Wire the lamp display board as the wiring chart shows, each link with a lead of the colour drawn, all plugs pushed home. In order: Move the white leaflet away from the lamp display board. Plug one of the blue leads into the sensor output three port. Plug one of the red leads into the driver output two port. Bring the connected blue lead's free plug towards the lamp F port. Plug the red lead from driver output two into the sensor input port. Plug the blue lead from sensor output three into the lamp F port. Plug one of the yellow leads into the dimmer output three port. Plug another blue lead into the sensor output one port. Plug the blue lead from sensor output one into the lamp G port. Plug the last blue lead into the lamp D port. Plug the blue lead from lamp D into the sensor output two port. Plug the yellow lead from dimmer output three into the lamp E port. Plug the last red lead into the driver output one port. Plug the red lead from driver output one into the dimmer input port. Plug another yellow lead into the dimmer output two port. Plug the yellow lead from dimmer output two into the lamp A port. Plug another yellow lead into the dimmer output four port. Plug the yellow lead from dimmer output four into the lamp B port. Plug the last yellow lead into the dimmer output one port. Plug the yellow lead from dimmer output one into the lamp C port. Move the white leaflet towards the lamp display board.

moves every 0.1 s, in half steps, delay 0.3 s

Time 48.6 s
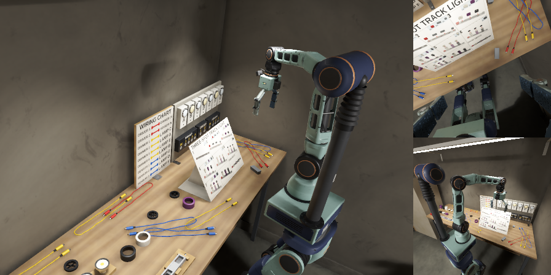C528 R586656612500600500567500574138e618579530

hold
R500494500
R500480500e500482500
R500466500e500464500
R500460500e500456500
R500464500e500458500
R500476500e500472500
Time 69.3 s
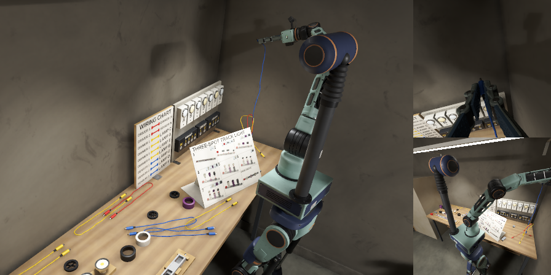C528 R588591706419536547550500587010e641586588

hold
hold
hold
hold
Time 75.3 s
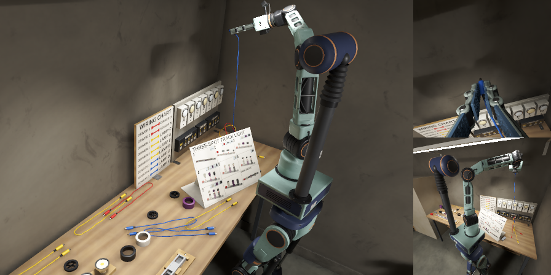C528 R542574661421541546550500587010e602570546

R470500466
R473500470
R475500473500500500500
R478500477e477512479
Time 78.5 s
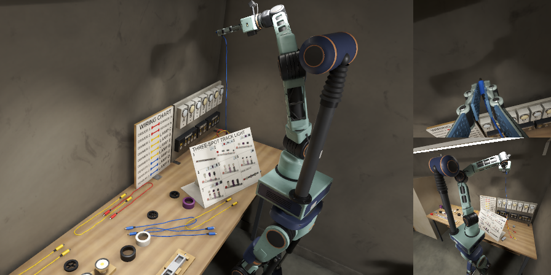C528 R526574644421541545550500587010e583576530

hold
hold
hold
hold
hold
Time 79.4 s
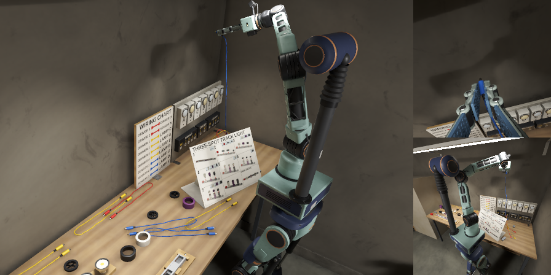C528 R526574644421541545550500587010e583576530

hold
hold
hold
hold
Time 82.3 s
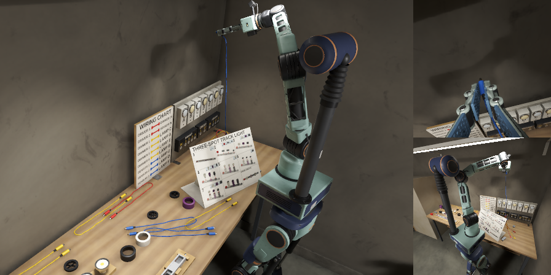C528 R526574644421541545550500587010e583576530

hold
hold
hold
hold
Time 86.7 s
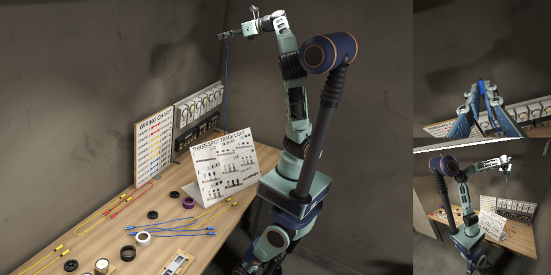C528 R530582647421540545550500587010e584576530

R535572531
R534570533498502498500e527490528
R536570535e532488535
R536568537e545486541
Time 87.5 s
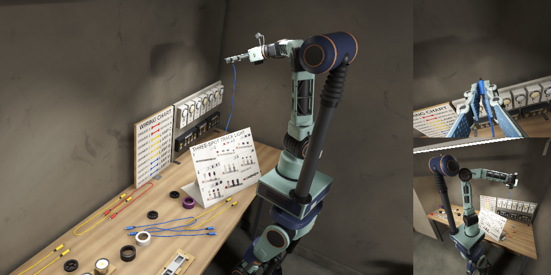C528 R543611661421541545550500587010e595571541

R538560546
R540560548498500498500
R536562546497500495500
R532566545496502491500
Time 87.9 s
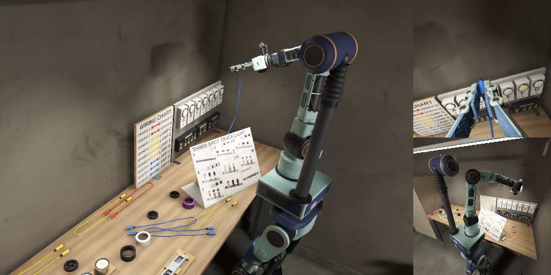C528 R552625671422542545550500586010e618570554

R525570541494502489500
R519576538493500484500
R512578535491500482500
R507576530490502480500
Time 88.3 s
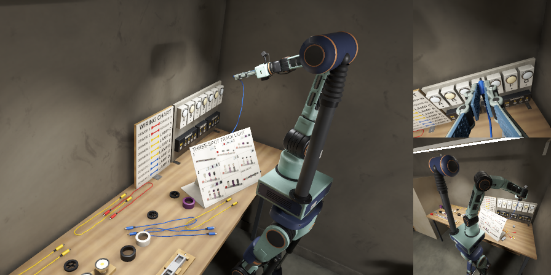C528 R559639681423547544550500587010e635575569

R504566523491502482500
R503550517492502486500
R504526511496502491500
R502508502
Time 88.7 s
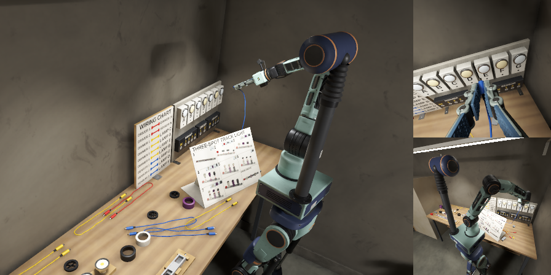C528 R562655688430559540550500587010e637581581

hold
hold
hold
hold
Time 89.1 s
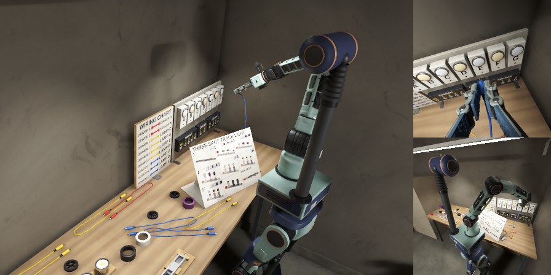C528 R562661690433564539550500586010e634582586

hold
B500496500
B500489500
B499481500
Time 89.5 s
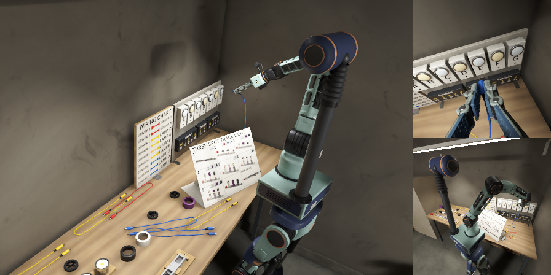C528 R562661690433564539550500586010e634582585

B499476500
B500471500
B500468500
B500467499
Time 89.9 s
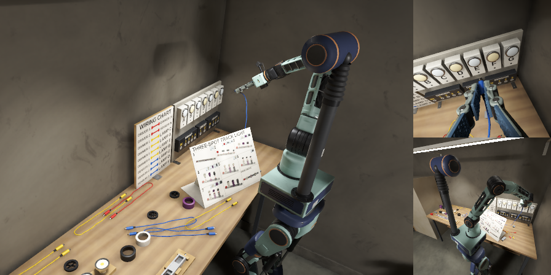C528 R567660694433564539551500586010e639582590

B500467499
B500470500
B500475500
B500480500
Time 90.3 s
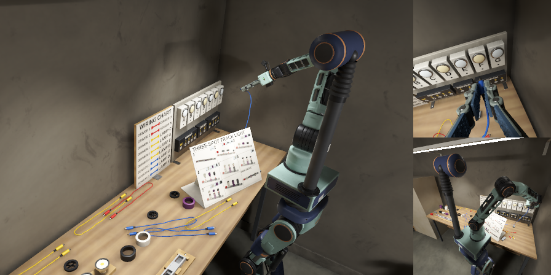C528 R577660705433564539551500586010e649582601

B500486500
B500493500
hold
hold
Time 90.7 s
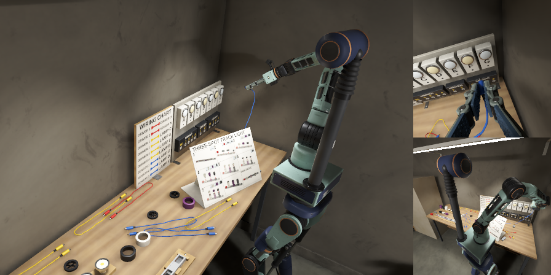C528 R583661712433564539551500586010e655582608

hold
hold
hold
R491522502
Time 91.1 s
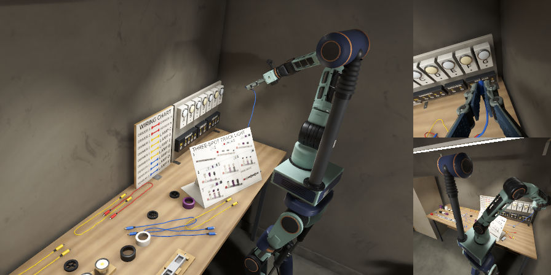C528 R583660712433564539551500586010e655582608

R482546507498500498500
R473568511
R469582512498500498500
R465594512499500496500
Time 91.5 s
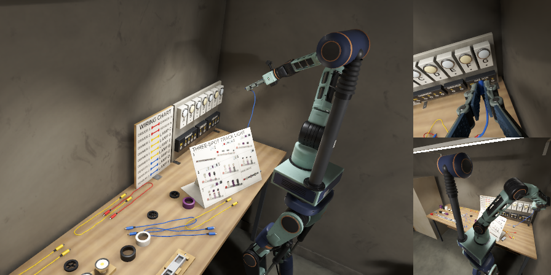C528 R581665713434564539551500586010e655584611

R463602513499500494500
R461608515499502496500
R461604515497502495500
R462602515
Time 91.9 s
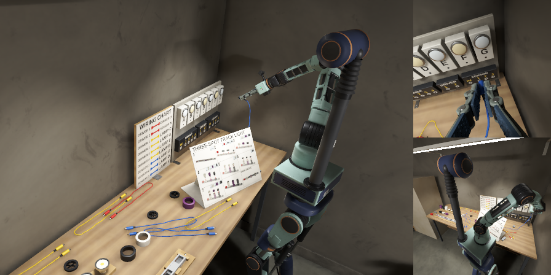C528 R574686716435566537550500587010e655593624

R463590513499500496500
R464572516
R464552520
R464532520500502498500
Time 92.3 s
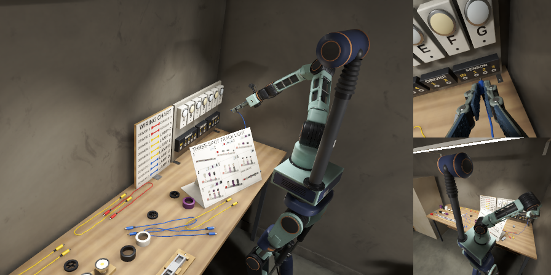C528 R565708719437569536550500587010e651607638

R468516518
R480504510
R495500503500500500500
hold
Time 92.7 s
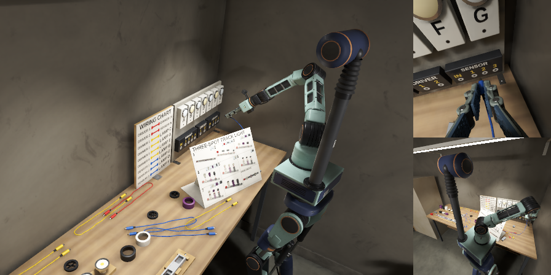C528 R558715723438569536550500586010e646613643

hold
hold
hold
hold
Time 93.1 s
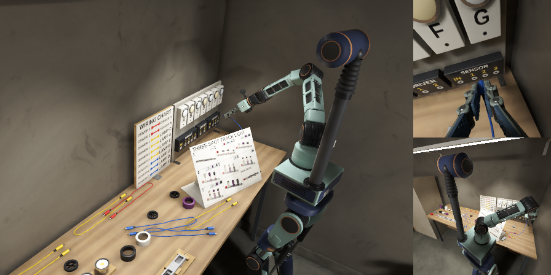C528 R557715724438570536550500586010e643614643

hold
hold
hold
hold
hold
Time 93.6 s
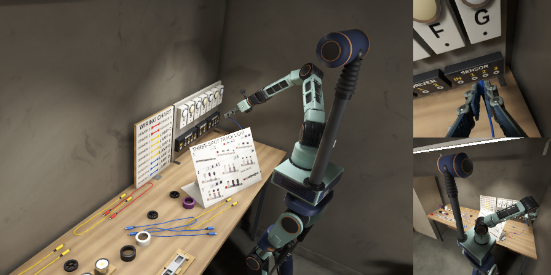C528 R557715724438570536550500586010e643614643

hold
hold
hold
hold
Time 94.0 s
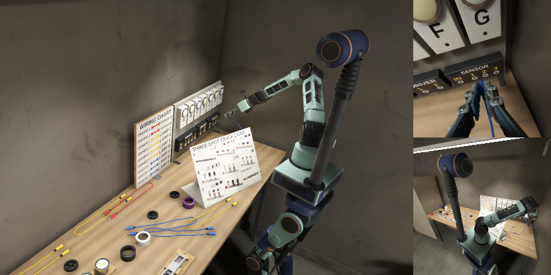C528 R557715724438570536550500586010e643614643

hold
hold
hold
hold
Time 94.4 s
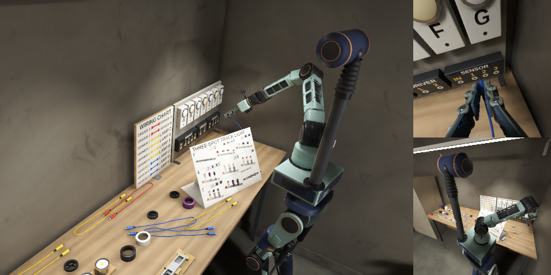C528 R557715724438570536550500586010e643614643

hold
hold
hold
hold
hold
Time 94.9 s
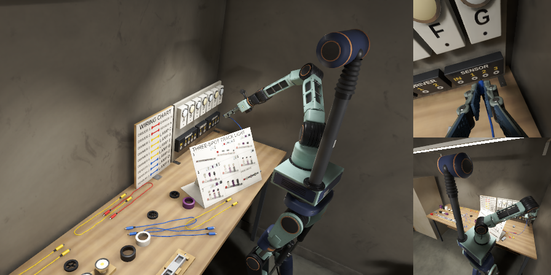C528 R557715724438570536550500586010e643614643

hold
hold
hold
hold
hold
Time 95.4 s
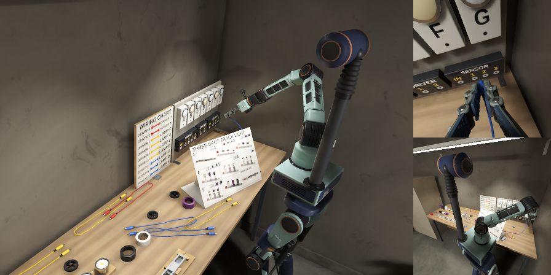C528 R557715724438570536550500586010e643614643

hold
hold
hold
hold
hold
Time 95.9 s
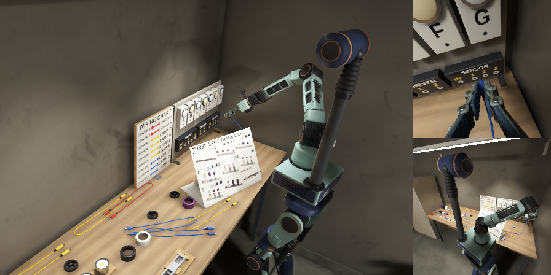C528 R557715724438570536550500586010e643614643

R499522516
R498544532
R497562546
R499566549
R498560542
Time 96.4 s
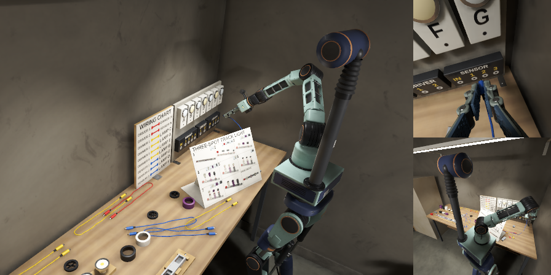C528 R557718726438570536550500587010e642619646

R495546536500502498500
R487526526
R483512515
R489504506
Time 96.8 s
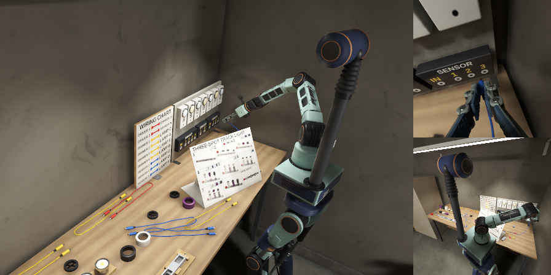C528 R556732736438570536550500587010e637632652

hold
hold
R500500500
hold
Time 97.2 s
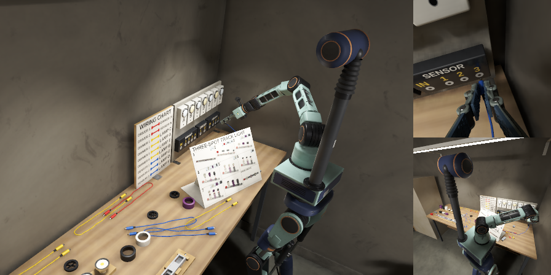C528 R554734739439570536551500586010e634634653

R498500502
R495500503
R493500503
R493500503
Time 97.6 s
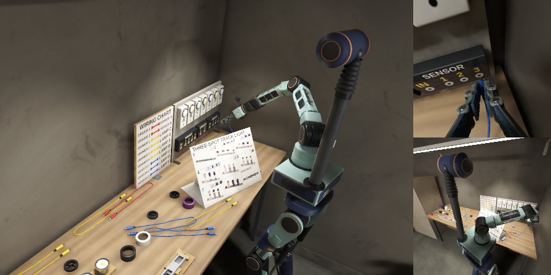C528 R554734739439570536551500586010e634634653

R493500505
R493500505
R493500505
R491500506
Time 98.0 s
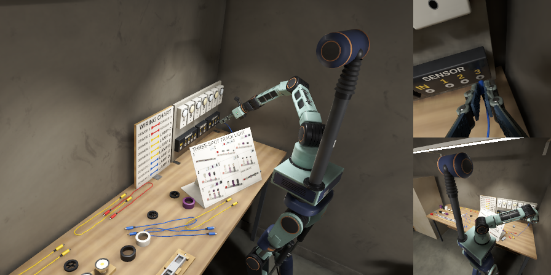C528 R552734739439570536551500586010e633635653

R491500506
R500502500500500500500
R500500500
hold
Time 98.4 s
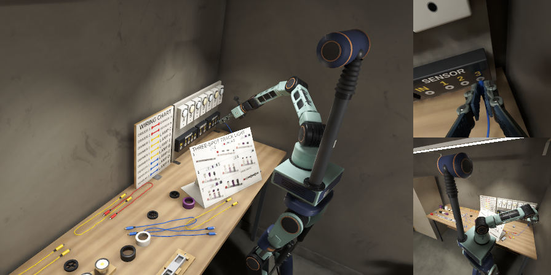C528 R551734740439571536550500586010e631635653

hold
hold
hold
R495500503502500502500
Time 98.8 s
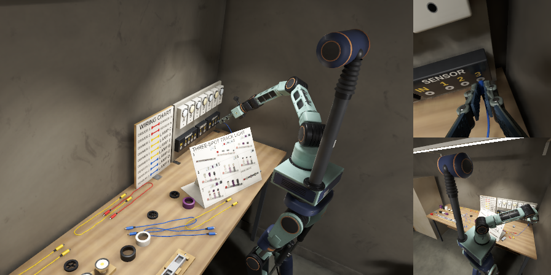C528 R551734740439570536550500586010e631635653

R491500504
R486498508
R484498509
R482496511
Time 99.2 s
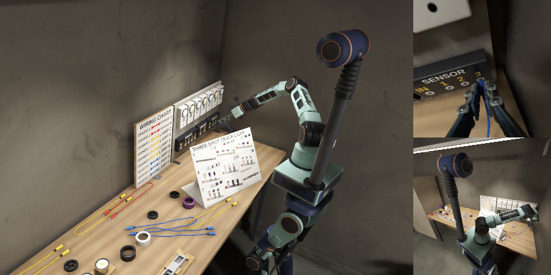C528 R551734740438570536550500586010e632636653

R479496512
hold
R486496508
hold
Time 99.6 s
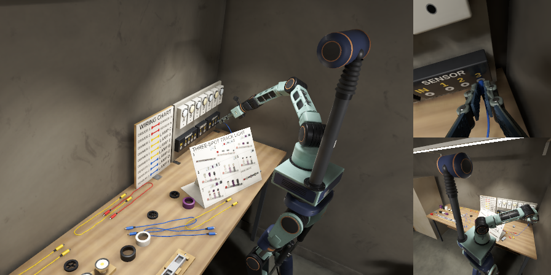C528 R551734740438570535550500587010e630636653

hold
R491498504
R498500502502500502514
R498500502502500502500
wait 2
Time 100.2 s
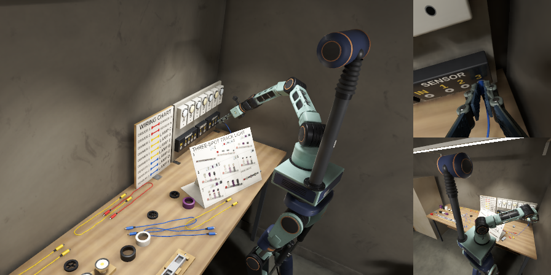C528 R550734741438570536550500586011e630636653

R505498497
R516484491
R530468483
R537458477500498498500
